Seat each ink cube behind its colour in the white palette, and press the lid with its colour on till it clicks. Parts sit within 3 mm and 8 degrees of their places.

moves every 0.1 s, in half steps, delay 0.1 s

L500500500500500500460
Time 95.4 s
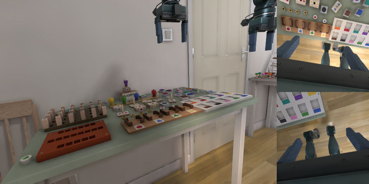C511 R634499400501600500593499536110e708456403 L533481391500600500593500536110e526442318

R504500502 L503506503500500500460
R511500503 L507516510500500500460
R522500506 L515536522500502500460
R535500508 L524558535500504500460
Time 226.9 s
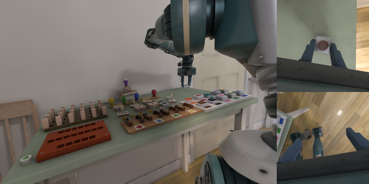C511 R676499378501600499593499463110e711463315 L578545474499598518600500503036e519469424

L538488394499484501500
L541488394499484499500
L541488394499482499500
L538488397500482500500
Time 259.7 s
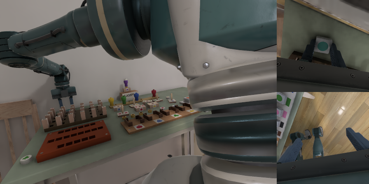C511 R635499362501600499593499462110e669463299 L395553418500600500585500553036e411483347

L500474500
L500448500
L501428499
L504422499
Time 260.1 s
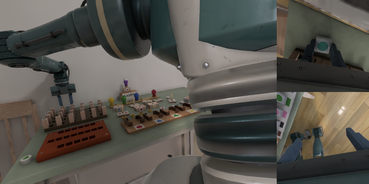C511 R635499362501600499593499462110e669463299 L395547418500600500585500553036e411482346

L511430500e500502497
L540456501e500506497
L568482503500502500500e500508494
L589496499
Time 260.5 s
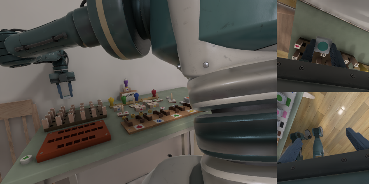C511 R635499362501600499593499463110e669463299 L399533418500600500585500553036e411483344

L603500500499502499500
L608500501
L608502501500502497500
L606502500500504497500e505500523
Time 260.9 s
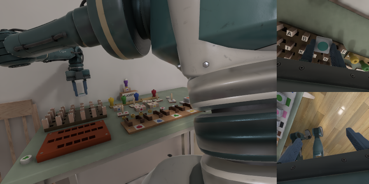C511 R635499362501600499593499462110e669463299 L420533418499600500586501551036e411482345

L609500500
L609498500500502500500
L608500498500502500500
L608500501
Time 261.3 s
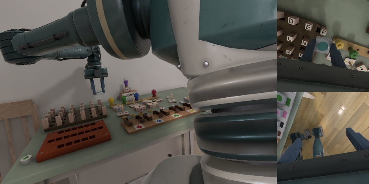C511 R635499362501600499593499462110e669463299 L444533418499600500587501550036e412480351

L608500501499502499500
L608500501499504499500
L609500500
L608500498501502499500
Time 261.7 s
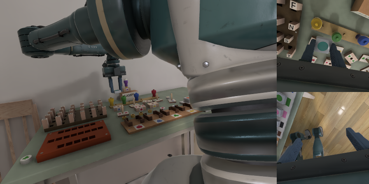C511 R635499362501600499593499462110e669463299 L467533418499600500588501548036e417475364

L606500500501504499500
L606500500e554470573
L606500500e567466575
L608498501500502500500
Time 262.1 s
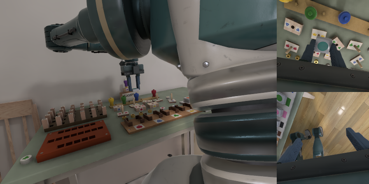C511 R635499362501600499593499462110e669463299 L491533418499600500589501546036e427469380

L609500500499504499500
L606500500
L606500500501502499500
L608500501501502499500e594484549
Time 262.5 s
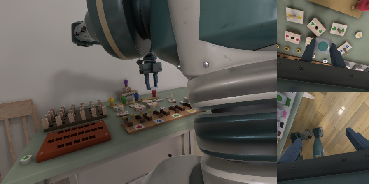C511 R635499362501600499593499462110e669463299 L514533418499600499589501545036e444464395

L609500500501504499500
L608498498
L606500500500502500500
L606500500500502500500
